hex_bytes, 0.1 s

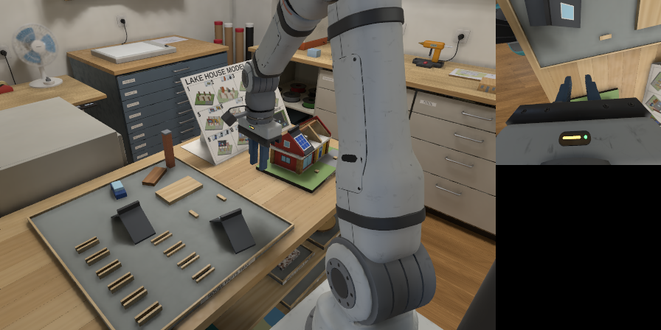R 30 443 741, 0 100 1, -64 -1 77, 26. Base. Camera 585, 0 52 85, 100 -1 0

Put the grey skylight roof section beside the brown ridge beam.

91878F8348047FD842BCB800800800
